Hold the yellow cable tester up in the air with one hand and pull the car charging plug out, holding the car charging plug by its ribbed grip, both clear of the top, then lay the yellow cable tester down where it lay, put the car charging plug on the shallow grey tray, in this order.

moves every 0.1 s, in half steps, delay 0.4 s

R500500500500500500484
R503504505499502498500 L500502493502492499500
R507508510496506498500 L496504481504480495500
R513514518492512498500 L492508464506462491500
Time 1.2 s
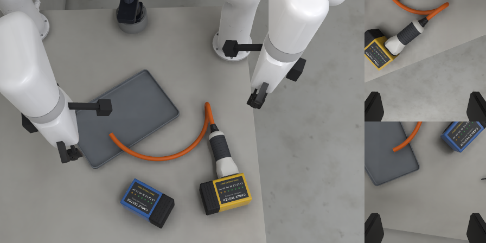C567 R442709326507600500524499403089e385651418 L544710355489599495538508592089e560654464

R519520524489518498500 L488512447508446487500
R526528531488522496500 L486518437506430484500
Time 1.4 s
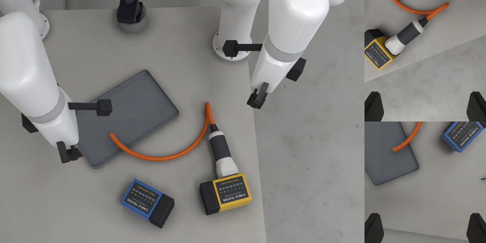C567 R442709326507600500524498403088e385651418 L544710355489599495537508592089e560654464

R529532536485526496500 L481522430505418479500
R537536540483530493500 L482522428502412479500
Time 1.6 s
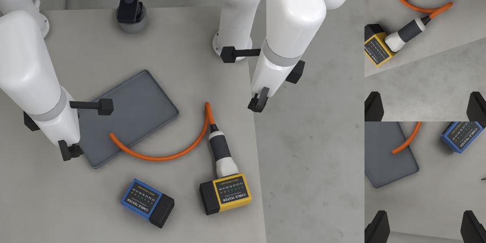C567 R443710327508600498521497402074e384650420 L543710352492600496528506596089e559652462

R546542541480534489500 L478526430498410477500
R551546542479536488500 L478528433494410477500
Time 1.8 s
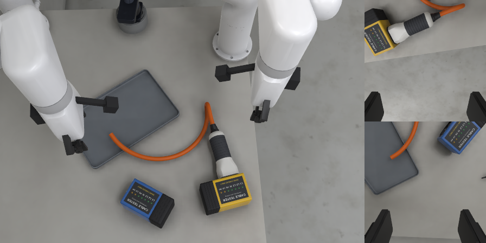C567 R445713330508599494514493401073e384648424 L542711346497600498507502600089e554649456

R556544542479536488500 L476530437490412475500
R558546538481538486500 L476532444487412475500
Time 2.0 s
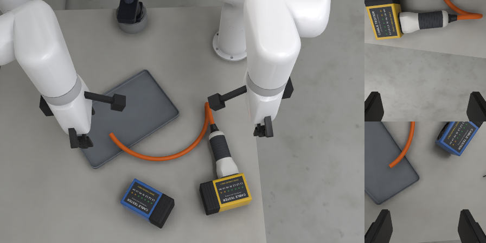C567 R448716334509599488504487401073e384647429 L540714339505600500476501597089e549646447

R560548534481538484500 L474534448485412474500
R565546531480536482500 L476534451481414476500
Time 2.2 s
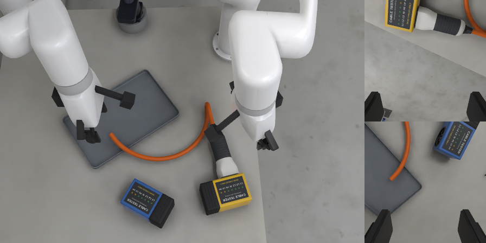C567 R453721338511597480490481402073e383646434 L538717332513599503446505584089e544644438

R567546527482534481500 L473536453477414477500
R572546523485534479500 L473538458473414475500
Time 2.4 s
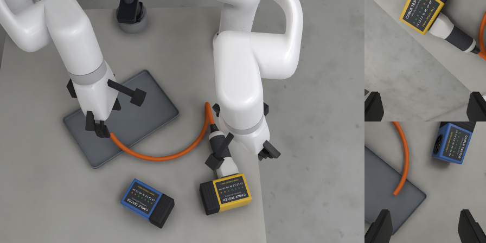C567 R459725342512595472476475406073e383645437 L535720325520598505423513562089e540644429

R574544519485534479500 L469540463473416475500
R573542515487532477500 L468542468470418474500
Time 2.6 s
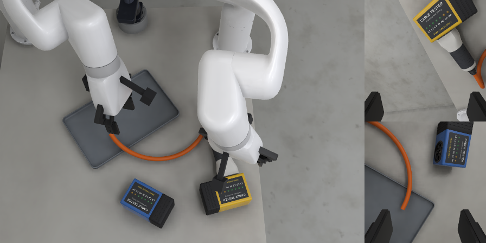C567 R465730346513592464462471412073e384645437 L533723320527596507409523534089e537645421

R578542511489532476500 L471544472467418474500
R578542504490532478500 L469546476464422476500
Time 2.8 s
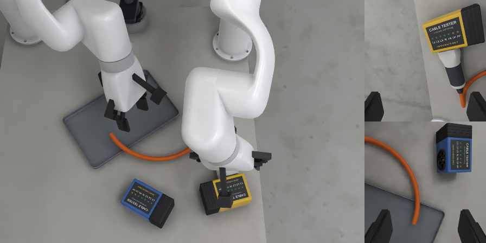C567 R473735348514589457449469419073e386646435 L530727315533594509406533502089e534647413

R583542504491532477500 L469548480462422477500
R585540500490532475500 L468548486462422477500
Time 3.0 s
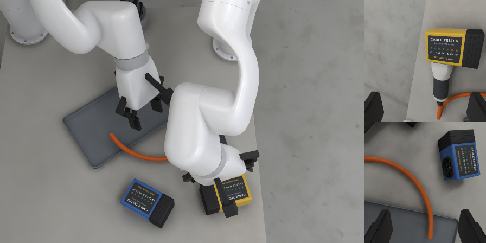C567 R480740350515586451437470428073e389647431 L527732311538592510413540470089e531649407

R586540494492530474500 L466550489460424477500
R588540493493528476500 L469550490459428480500
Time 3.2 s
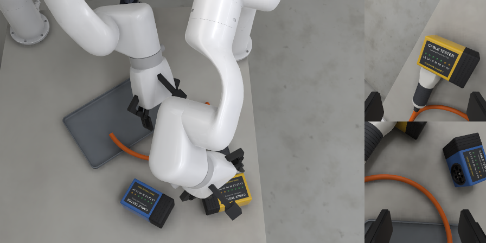C567 R488744351516583446427473437073e393649426 L523736308544589512430542442089e527652401

R582536489496528476500 L469546494463436482500e459530482
R575530489498524480500 L474538498468446486500
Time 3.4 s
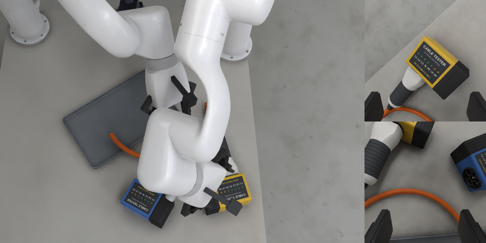C567 R497749352517580442418478446073e400653422 L520741307547587513453537420089e523655397

R562526488499518484500 L477534502473458489500
R545518488498514487500 L486524500478468493500
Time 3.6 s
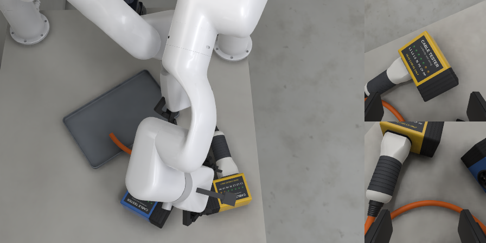C567 R506753351518577438412485456073e407658418 L517747306551585514481527406089e519659393

R533512492499510491500 L488518501485478496500
R518504495 L491510501492488496500
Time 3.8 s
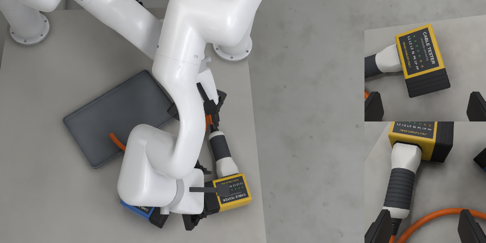C567 R515757350518575436407492465073e414663416 L514751305553584515504515401089e515662391

R507502495499502498500
L503500501500500500500
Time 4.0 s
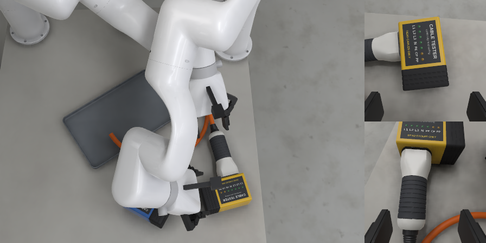C567 R521760349518574435405497470073e419668414 L512754305554583515518505402089e512664390

hold
hold
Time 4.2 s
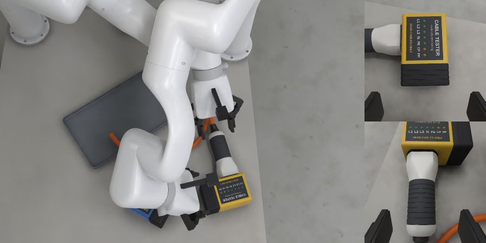C567 R524761349517573434404499474073e422672414 L510756305554583514525501403089e510665390

hold
R499502498 L500504500
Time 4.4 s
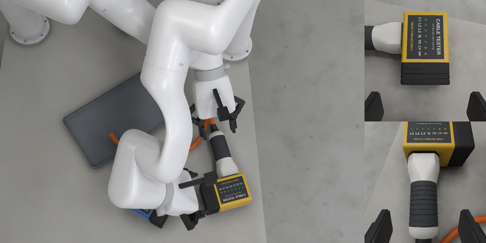C567 R524761348517573434403500474073e422672414 L510756305554583515526500404089e510666390

R503514491 L509522503
R507532483 L519544506
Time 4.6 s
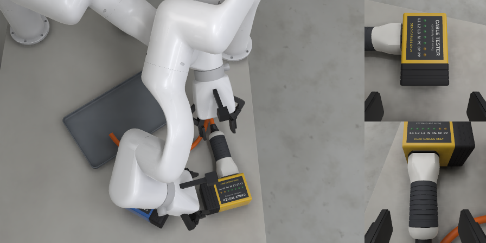C567 R524761348518573434403500474073e423673414 L511756305554583515526500403089e510665390

R508550473 L531562510
R513556469 L536566509
R510550469 L536560509
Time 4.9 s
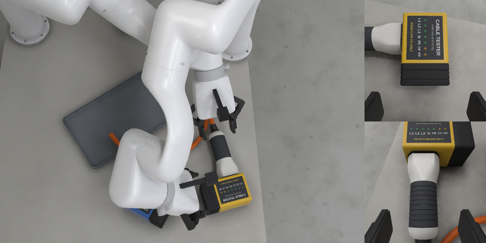C567 R524761348518573434403500474073e423672414 L511756305554583514526500403089e510665390

R507538475 L530550508
R506524477 L522538507
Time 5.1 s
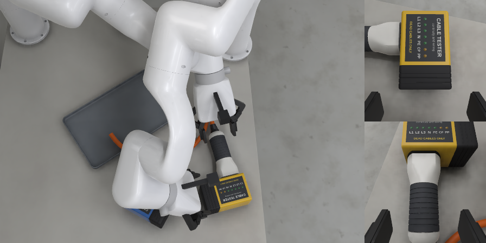C567 R525764346517573434403499474073e424675412 L513761306554583515526500403089e510666389

R505522482 L519532506
R502516489 L511518502
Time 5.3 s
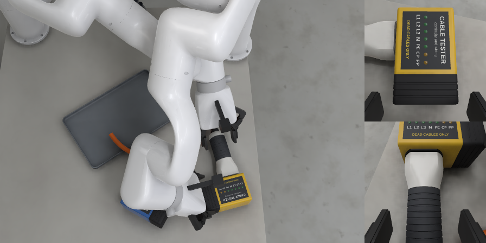C567 R526770343517573434403499474073e426680410 L516768307554583515526500403089e510667388

R502504496
L500500500
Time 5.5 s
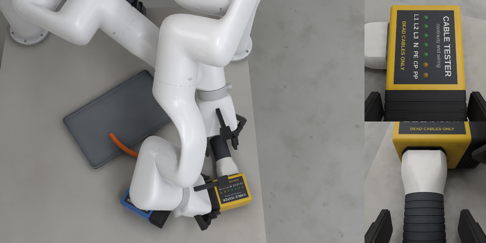C567 R527774340517573434403499474073e428684409 L519773308554583515526500403089e510667387

R498502501500500500460 L498500501500500500460
R500500500500500500460 L498500501500500500460
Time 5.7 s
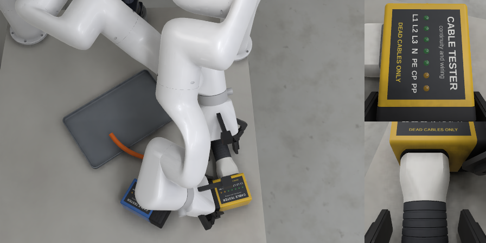C567 R527777338517573434403499474073e429686408 L522777308554583515526500403089e511668387

R500498500500500500460 L499498498500500500460
R500500500500500500460 L500498500500500500460
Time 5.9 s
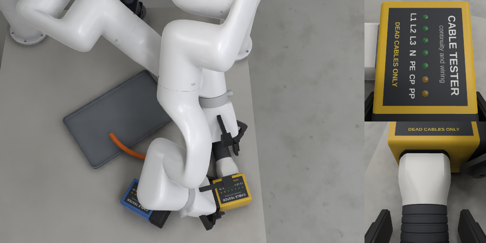C567 R528777338518573434403500474073e429687408 L522777308554583515526500403089e511668386

R501500502500500500460 L500500500500500500460
R500500500500500500460 L500500500500500500460
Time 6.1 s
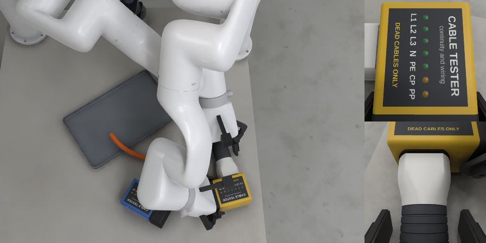C567 R528777338517573434403500474073e429687408 L522777309554583515526500403089e511668386

R500500500500500500460 L500500500500500500490
R499500498500500500490 L500500500500500500490
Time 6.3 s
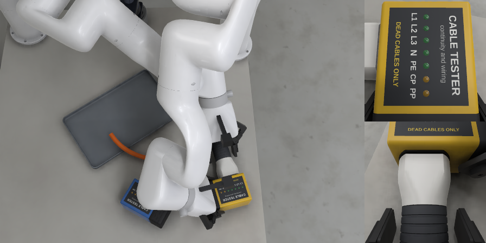C567 R528777338517573434403500474062e429687408 L522777309554583515526500403081e511668386

R499500498500500500490 L500500500500500500490
R499500498500500500490
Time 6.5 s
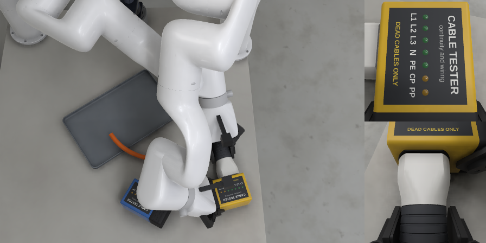C567 R528777338518573434403500474045e429687408 L522777309554583515526500403075e511668386

hold
hold
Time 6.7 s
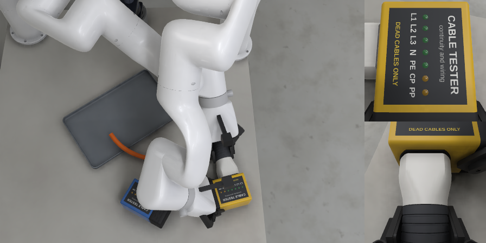C567 R528777338518573434403500474044e429687408 L522777309554583515526500403075e511668386

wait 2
R500484500 L500484500
R500464500 L500464500
R501444497 L502444499
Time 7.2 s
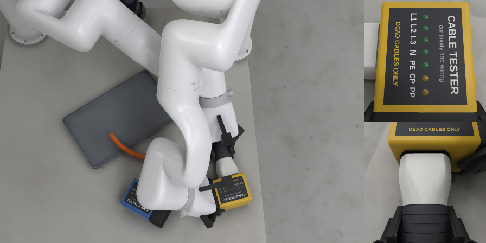C567 R528777338518573434403500474044e429687408 L522777309554583515526500403075e511668386

R501436497 L501432497
R501434497 L499432498
R499436498 L501434497
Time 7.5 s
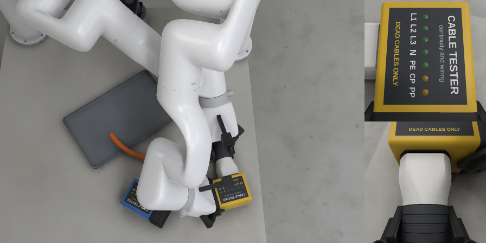C567 R528777338517573434403499474044e429686408 L522777309554583515526501403075e511668387

R500446500 L502444499
R500456500 L500458500
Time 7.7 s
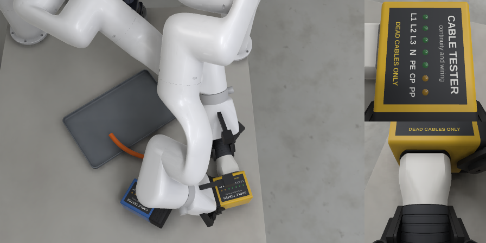C567 R528771338517573434404499474044e428684408 L522771309554583515526500403075e512666388

R500474500 L500476500
hold
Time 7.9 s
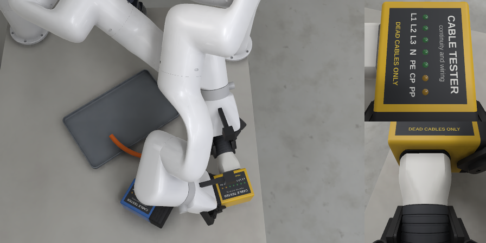C567 R528765338517573434403499474044e426680409 L522765309554583514526500403075e513663391

hold
R502496506 L503496498499502498500
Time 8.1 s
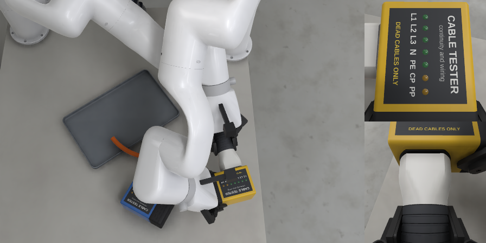C567 R528759338518573434404499473044e424678410 L522759309554583515526500403075e514661392

R501498512502500499500 L505494494497506499500
R503500518 L508494490497510499500
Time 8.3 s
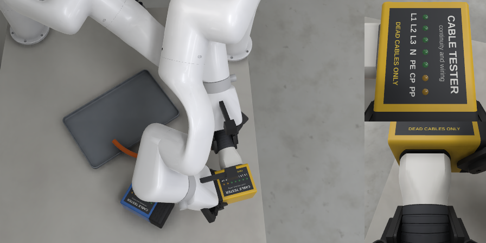C567 R528756338518573434404499474044e424677410 L522756308554583515526500403075e514661393

R503502522 L510494486497512499500
R503502529503498501500 L512494482497514499500
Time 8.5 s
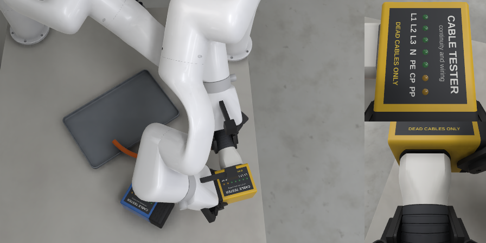C567 R528756338518573434404499473044e424677410 L522756309554583515526500403075e514661393

R504502534 L516492481496516501500
R504504534 L529490485494522499500
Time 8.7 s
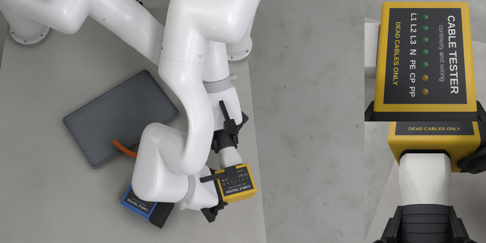C567 R528756338518573434404500474044e424677410 L522756309554583515526500403075e514661393

R505504535 L536490489494524499500
L512490475494508499490
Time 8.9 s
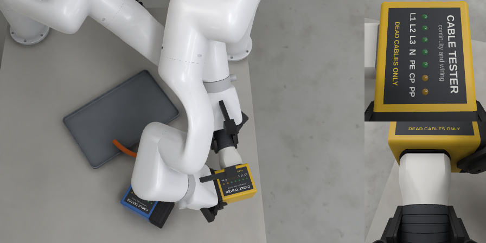C567 R528756338518573434404500474044e424677410 L522756309554583514524501403075e514660394

L490492461494492499490
L506492474496508498490
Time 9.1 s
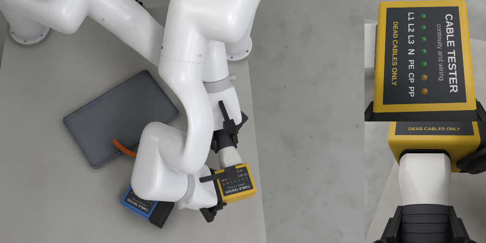C567 R527756338518573435404500473044e423676410 L521756309554583514523501403075e515660394

R509504538 L533490494496526498490
L520488486496512498500
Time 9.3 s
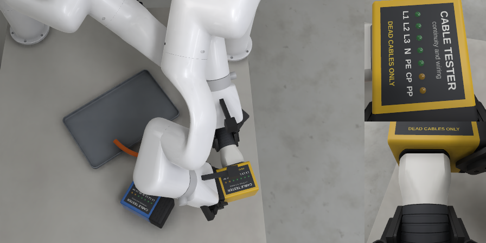C567 R529755340520573435404501472044e424676411 L523756310554583511519501402078e516658396

R498508528 L493492466496494501460
L507490475496508501490
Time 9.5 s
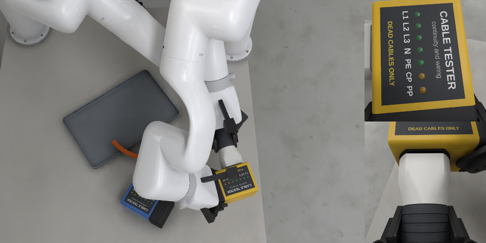C567 R527756338519573434404499472044e423676410 L521756308554583514524500403077e514661393

L535488495497526499490
L519486485496512498490
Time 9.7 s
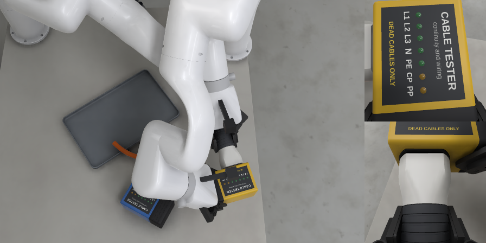C567 R528756339519573435404501472044e423676411 L522756309555583511519500402078e515659395

R498508528 L493490466496492498490
L507490475494504499490
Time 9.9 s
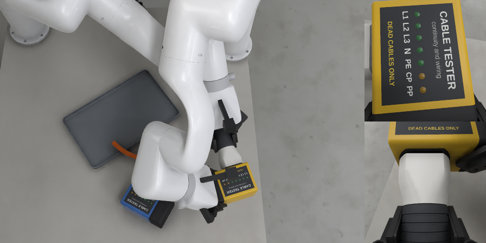C567 R527756338519573434404499472044e423676410 L521757308554583513524500403077e514661393

R511504536 L534488496497524499490
R510504539 L520488486497512499500
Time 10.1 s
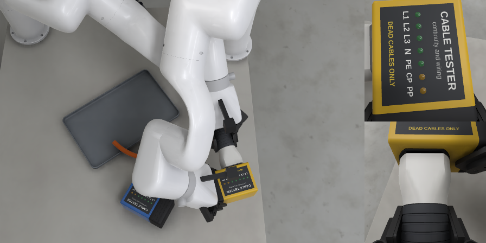C567 R528755339519573435404501472044e423676411 L522756309554583510518500402078e516659395

L491492465496494498500
L506490474496506498500
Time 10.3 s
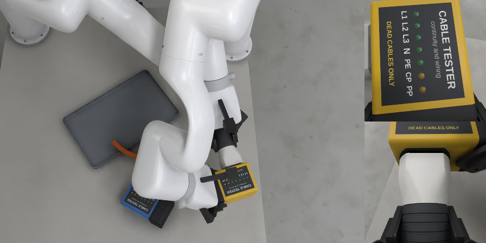C567 R527756338519573434404499472044e423675410 L521756308554583513523500403078e514661393

R509504538 L533488494497522499500
L521488488496510501500
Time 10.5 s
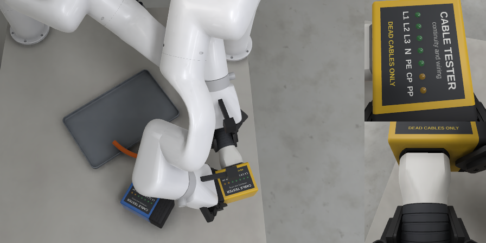C567 R528755340520573434404501472044e423676411 L523756309554583511519500402078e516659395

R498508528 L492490464494494499500
L506492474496508498500
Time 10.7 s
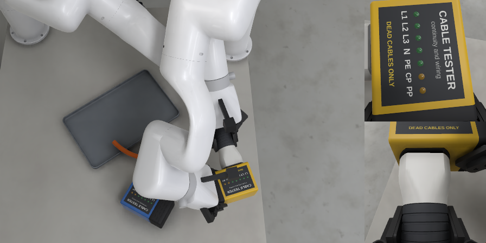C567 R527756338519573434404500472044e423675410 L521756308554583513523500403078e514660393

R509506538 L534488496496524498500
L521488485496510498500
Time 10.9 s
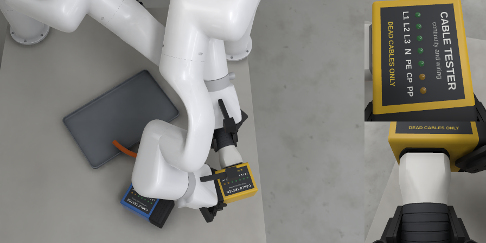C567 R528755340520573435404501472044e423676411 L523756309554583511519501402078e515659395

R498508528 L492490464496492498500
L506490474496508498500
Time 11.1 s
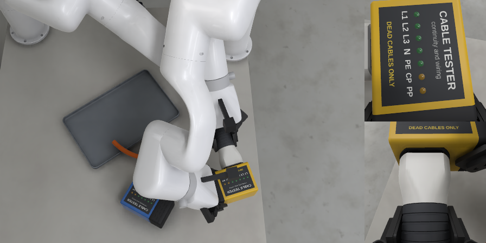C567 R527756338519573434404500472044e423675411 L521756308554583513523500403078e514660393

R510504539 L534488496497524499500
L521488488496510501500
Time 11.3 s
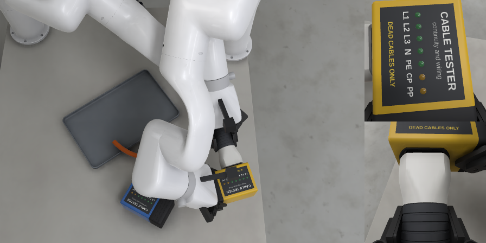C567 R528755340520573434404501472044e423676411 L522756309555583511519500402078e515659395

R498508528 L492490464496492501500
L506490474496506498500
